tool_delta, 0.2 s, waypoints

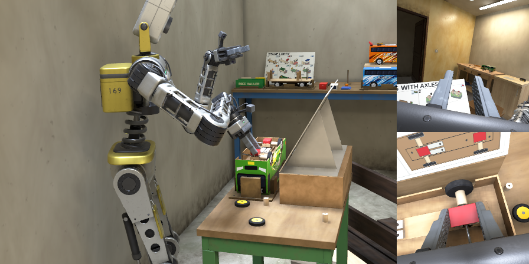R 186 504 1923, 55 82 -19, -33 0 -94, 41. L 165 160 2153, 54 -22 -81, -82 7 -57, 31. Base. Camera 665, -1 22 98, 100 4 0

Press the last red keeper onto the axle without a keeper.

R497500505501500500490 L500500500 B500500500
